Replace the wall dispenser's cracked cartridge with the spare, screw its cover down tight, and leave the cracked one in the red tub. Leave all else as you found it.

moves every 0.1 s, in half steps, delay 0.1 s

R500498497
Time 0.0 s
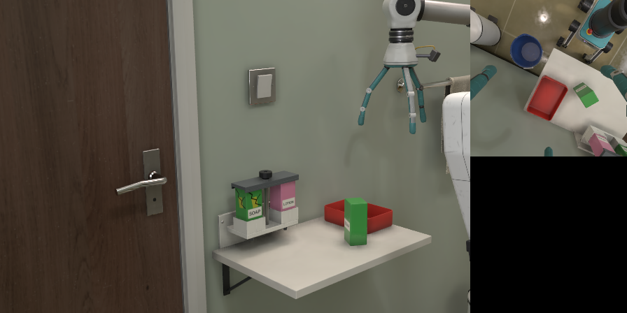C512 R603564626500600500418500443175t500404700i583548700m417548700e690506630

R497498495495500506500t500506500i495497500m505497500
R491500492483500517500t500512500i490494500m510494500
R480498486465498533500t500512500i490494500m510494500
R471496482448498551500t500511500i491495500m509495500
R462494477434500565500t500511500i490495500m510495500
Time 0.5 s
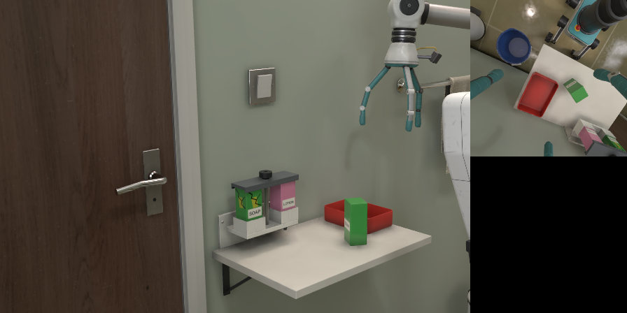C512 R599564623485598484420478444151t500418700i571541700m429541700e696514631

R455492473428504573500t500511500i491495500m509495500
R446490471422510573500t500511500i491495500m509495500
R436490471422514568500t500511500i491494500m509494500e562594481
R427494469421518559500t500511500i491494500m509494500
R417496469420524551500t500511500i490494500m510494500
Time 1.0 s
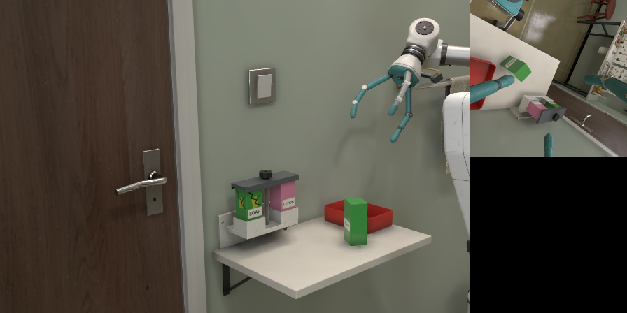C512 R585560614443558442443421477115t500437700i556532700m444532700e710534629

R410496468420528541500t500511500i490495500m510495500
R404496469422530529500t500511500i490495500m510495500
R398498466423532515500t500512500i490494500m510494500
R392498464425532504500t500512500i490494500m510494500
R389502462429532492500t500512500i490494500m510494500
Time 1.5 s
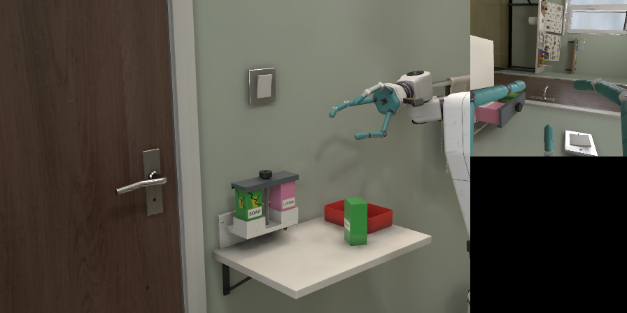C512 R564556608422511438460415535078t500456700i540523700m460523700e707547631

R385502461434532480500t500512500i489494500m511494500
R385502458440532472500t500512500i489494500m511494500e446522526
R385500458445532463500t500506500i491495500m509495500
R388500458452530458500t500504500
R392500459457530455500t500505499i495497499m505497499
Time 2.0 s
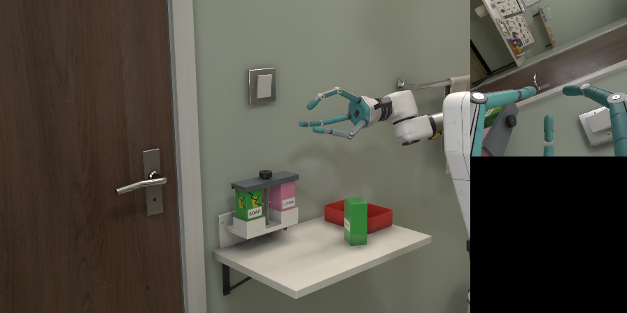C512 R539556601411504454459447574046t500471700i526515700m474515700e694551637

R396500460464528453500t500501500i499499500m501499500
R402500462469528449500t500499500
R411500461475528449500
R421502461480530448500
R436502458484530446500
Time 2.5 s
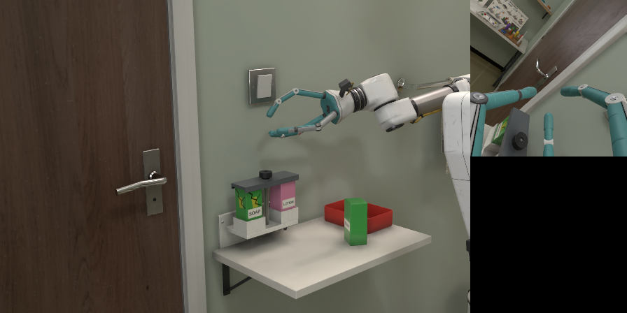C512 R519559595409527468463481591044t500472700i524514700m476514700e672535642

R450500457489530444500
R466500459491532444500
R479506465495536442500e418324433
R492512475497542441500e420336417
R498520483497548441500e418348405
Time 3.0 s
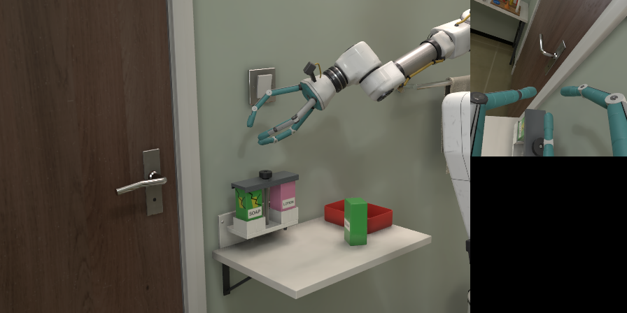C512 R512562589421559486481499598044t500472700i524514700m476514700e653500633

R503526493497556441500
R507532501497564441500
R510538513491574441500e397416398
R511546524485586442500e390442403
R510546532479594447500e389472420
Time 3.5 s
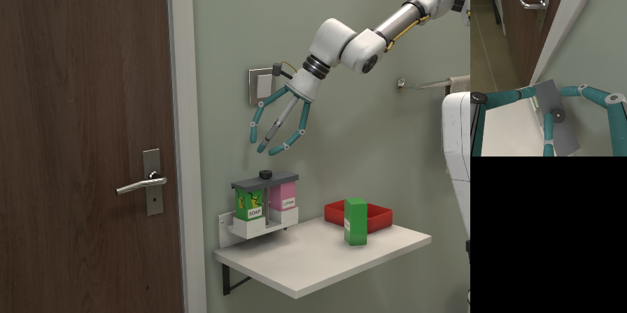C512 R515571593452587511529503596044t500472700i524514700m476514700e633478612

R508546535475600451500e390502442
R503538531476592460500e405518462
R501528524481574469500e424518467
R500516513487550481500e449508471
hold
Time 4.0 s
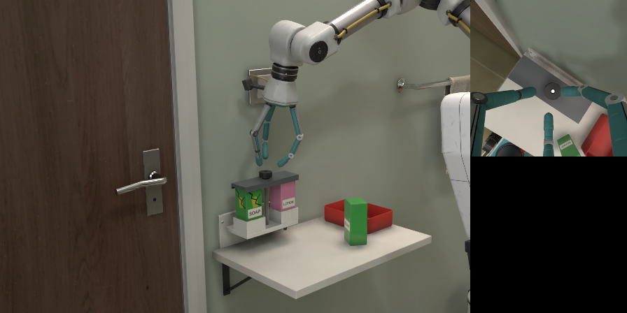C512 R518579599485598516576502565044t500472700i524514700m476514700e617479603

hold
hold
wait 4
R498496496
R499496494
hold
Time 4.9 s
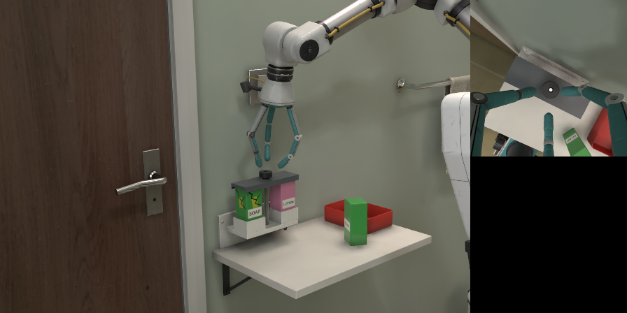C512 R519580600488598515581501559044t500472700i524514700m476514700e614478601

hold
hold
R498500499
R492508507
R487518513501502498500
R486528514
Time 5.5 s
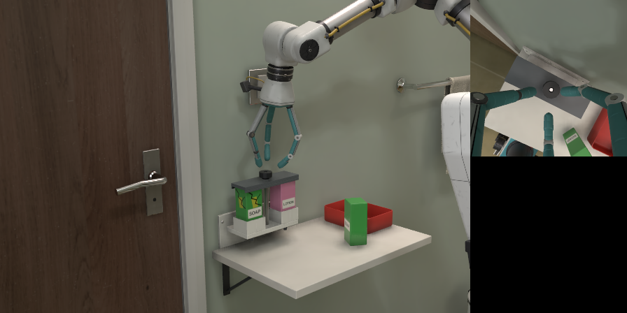C512 R518580600488598515581501559044t500472700i524514700m476514700e613479601

R487532510
R492532504
R497528500e490508500
R500520497e494504498
Re497500497
